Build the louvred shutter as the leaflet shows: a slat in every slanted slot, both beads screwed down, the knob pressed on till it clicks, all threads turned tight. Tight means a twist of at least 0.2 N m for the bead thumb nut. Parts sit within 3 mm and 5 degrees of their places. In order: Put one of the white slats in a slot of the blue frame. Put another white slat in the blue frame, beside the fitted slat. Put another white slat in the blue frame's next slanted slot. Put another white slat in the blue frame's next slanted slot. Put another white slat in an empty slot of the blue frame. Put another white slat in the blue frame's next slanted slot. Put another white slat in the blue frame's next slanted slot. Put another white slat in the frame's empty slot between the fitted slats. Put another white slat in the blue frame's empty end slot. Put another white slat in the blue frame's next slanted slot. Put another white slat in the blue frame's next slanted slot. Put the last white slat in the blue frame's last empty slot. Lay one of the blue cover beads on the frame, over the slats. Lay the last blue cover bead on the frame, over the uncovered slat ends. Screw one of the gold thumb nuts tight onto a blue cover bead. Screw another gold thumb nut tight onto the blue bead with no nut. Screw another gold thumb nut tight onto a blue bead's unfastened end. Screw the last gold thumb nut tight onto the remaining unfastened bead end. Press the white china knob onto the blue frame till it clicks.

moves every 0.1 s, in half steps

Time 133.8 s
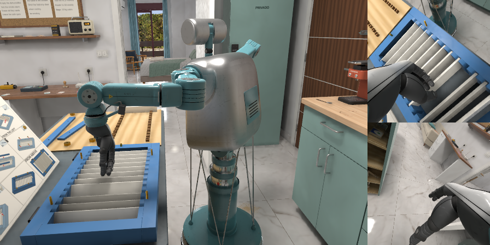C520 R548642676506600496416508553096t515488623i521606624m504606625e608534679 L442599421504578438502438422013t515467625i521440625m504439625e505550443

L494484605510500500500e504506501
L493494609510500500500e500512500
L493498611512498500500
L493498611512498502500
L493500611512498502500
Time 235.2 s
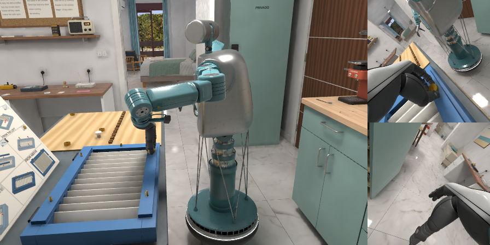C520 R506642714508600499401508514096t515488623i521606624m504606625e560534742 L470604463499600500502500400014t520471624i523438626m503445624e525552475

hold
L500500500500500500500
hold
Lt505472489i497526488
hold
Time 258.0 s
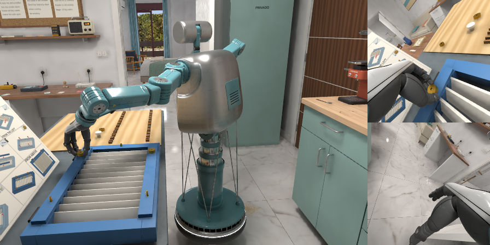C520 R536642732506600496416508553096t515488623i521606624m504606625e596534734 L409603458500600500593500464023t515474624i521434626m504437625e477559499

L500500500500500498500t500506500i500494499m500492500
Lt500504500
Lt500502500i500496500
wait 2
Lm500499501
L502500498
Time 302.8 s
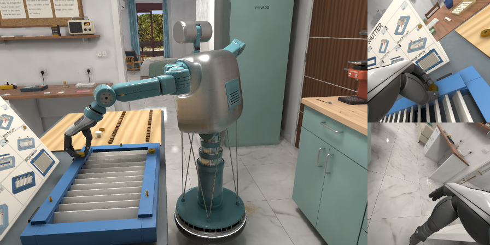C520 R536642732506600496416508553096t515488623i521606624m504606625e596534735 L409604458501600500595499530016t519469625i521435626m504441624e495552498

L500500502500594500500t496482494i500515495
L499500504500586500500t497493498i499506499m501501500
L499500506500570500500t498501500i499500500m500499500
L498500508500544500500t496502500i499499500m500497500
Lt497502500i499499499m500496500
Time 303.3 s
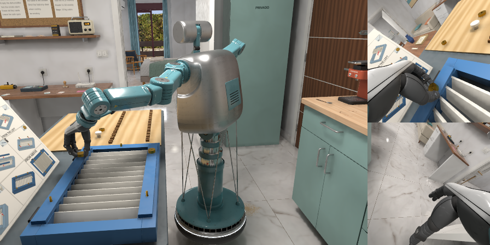C520 R536642731507600496416508553096t515488623i521606624m504606625e596534735 L409604458499600501594501466020t519472625i521434626m503440624e477559499

Lt499501500i500497500m500497500
L502500500t500503500i500495500m500494500
Lt499506500i500495500m500490501
Lt498505499i500497499m501492501
Lt498502500i501499500
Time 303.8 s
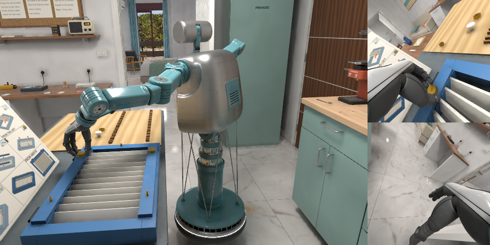C520 R536642732506600496416508553096t515488623i521606624m504606625e596534735 L409603459500600500594500465033t517477625i520428626m504430625e477559499

Lt498500500i501501500
L500500498500490498500
L500500500500474500500
L502500500498446500500
L502500498498420500500t500498500i500502500
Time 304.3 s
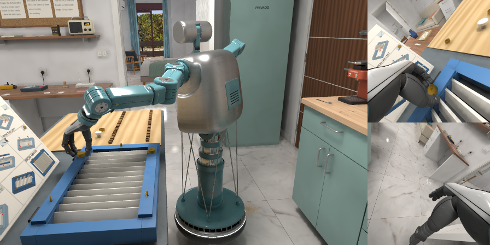C520 R536642732507600496416508553096t515488623i521606624m504606625e596534735 L409604458501600500599499485033t516478625i521429626m504429625e485559498

L500500500500412502500t500494500i500506500m500504501
L500500502502414502500i500506500
L500500502502418502500t499494500i500507500m500505500
L500498500500428502500t499495500i500502500m500506500e506450503
L498498500500448502500t500495499m500506499
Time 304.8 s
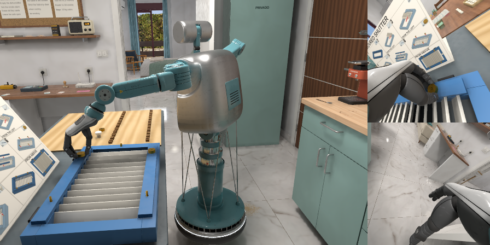C520 R536642732506600496416508553096t515488623i521606624m504606625e596534735 L409604458501600500583500556022t514471625i522435626m504435626e496547499

L498500500502492502500t501500500m500506500
L500500502502536500500m500506499
L500500500500564500500t502493498i499506498m500501499
L500500500500576500500t501485496i499511497m500502498
L500500502500584500500t501479493i499516495m500504497
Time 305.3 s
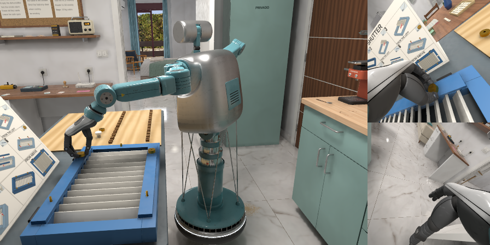C520 R536642732506600496416508553096t515488623i521606624m504606625e596534735 L409604458500600500596500529018t516470624i521435626m504439625e495552498

L500500502500590500500t500482495i500514496
L498500502500584500500t498493498i500506498m500501500
L497500504500568500500t496502500i499500500m501499501
L499498506500530500500t494503500i500499500m501497501
L499498504498492498500t496503500i500499500m501496501
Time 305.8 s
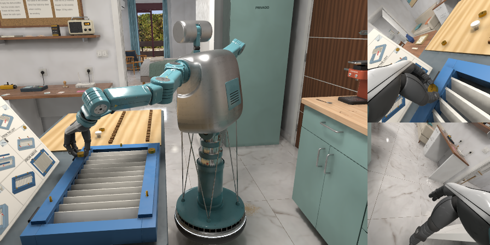C520 R536642732507600496416508553096t515488623i521606624m504606625e596534735 L409604458499600501595501469021t518473625i521434626m504439625e479559499

L501500496498468498500t498501500i500497500m500497500
L501502496500460498500t499503500i500495500m500494500
L500502498500448500500t499505500m500493500
L500500498498432500500
L502498500500422500500t499502500
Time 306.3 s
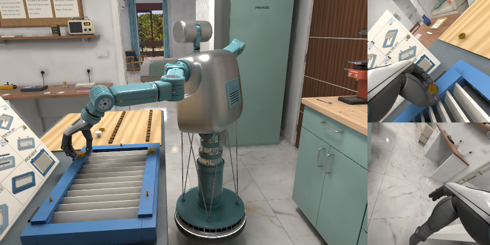C520 R536642732506600496416508553096t515488623i521606624m504606625e596534735 L409604458501600500599499512032t516477625i521429626m504431625e491555498

L502500500500420502500t500496500i500504499m500502500
L500500500500426502500t500493500i500508499m500505500
L498500500500438502500m500505500
L498500502502460502500t500494500i500505500m500505500
Lt500499500m500505500
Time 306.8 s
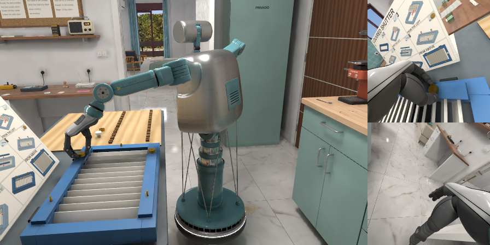C520 R536642732506600496416508553096t515488623i521606624m504606625e596534735 L409604458500600500576500564022t514473625i521435625m504435625e494542499

Li500499500m500505500
Lt501500499m500505500
Lm500505500
Lt501496499i500501500m500501500
L500500500t502488498i500506499m500502499
L500500500500504500500t503478494i500512496m500505497
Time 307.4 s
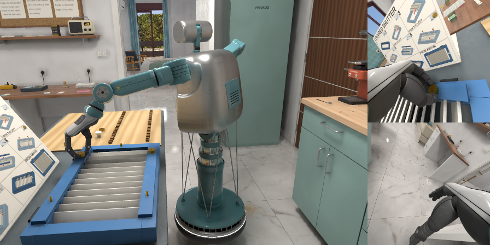C520 R536642732506600496416508553096t515488623i521606624m504606625e596534735 L409604458500600500576500565020t514473624i521436625m504440626e494542499

L500500500500510500500t504469488i499518493m500510495
L498500500500520500500
L498500500500530500500t505467487i499519493m501510495
L498498500500538500500t505465485i499521492m501510495
L496498499500540500500i500522491
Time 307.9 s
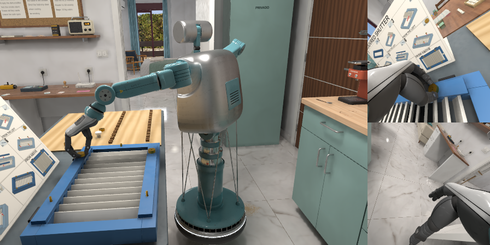C520 R536642732506600496416508553096t515488623i521606624m504606625e596534735 L409604458500600500588500548015t516470624i520436625m504442625e495546499

L496500501500538500500
L495500503500534500500t500466485
L495498503500534500500
L495498503500536500500
L495498503500528500500t497466484i496523490m501506497
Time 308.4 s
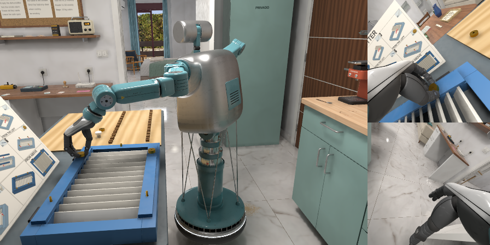C520 R536642732506600496416508553096t515488623i521606624m504606625e596534735 L409604458500600500598500519014t520469624i525437625m504444624e493553498

L495498503500518502500
L495498503500514502500t495467485
L495498503502512500500
L495500503502510500500t493467485i497525489
L495500503500510500500
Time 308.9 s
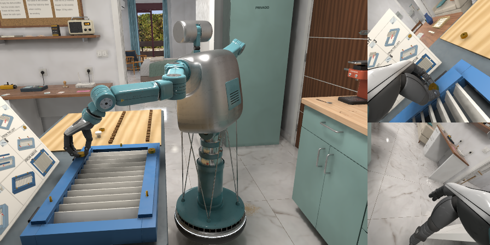C520 R536642732506600496416508553096t515488623i521606624m504606625e596534735 L409604458500600500600500507014t522469624i521435625m503444624e491555498

L495498505500518500500
L495498505502526500500t491467485
L495498505502524500500
L495498505500516500500t489467485i505526490
L495498507500512500500t488467485
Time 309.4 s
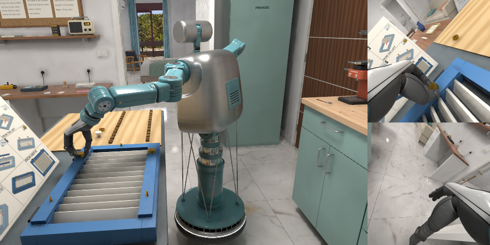C520 R536642732506600496416508553096t515488623i521606624m504606625e596534735 L409604457500600499600500492013t522469624i517435625m504445624e487557498

L495498507502512500500t487467484
L500500500500498500500t488467484i495523490m501505497
Li492520491
hold
Lt489468485i495524490m501507497
